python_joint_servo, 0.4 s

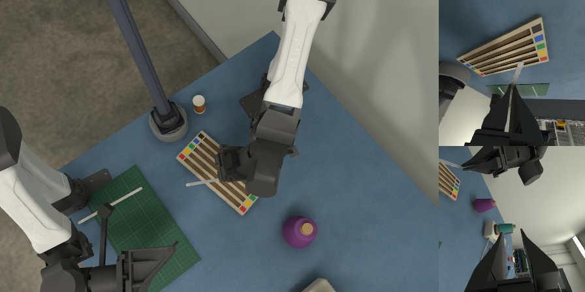R joints -1 -15 157 -51 22 89, 312 -132 1053, 40 92 -1, 0 1 100, 34. L joints 43 -9 120 52 61 -61, 229 72 946, -15 -53 -83, 95 -31 2, 6. Camera 378 -57 1772, -27 15 -95, 49 87 0
right.servo_j([-0.026, -0.260, 2.733, -0.888, 0.383, 1.555])
right.gripper.move(0.034)
left.servo_j([0.754, -0.151, 2.091, 0.909, 1.059, -1.058])
left.gripper.move(0.006)

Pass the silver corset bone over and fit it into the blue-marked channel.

left.servo_j([0.806, -0.091, 2.052, 1.021, 1.115, -1.330])
left.gripper.move(0.000)
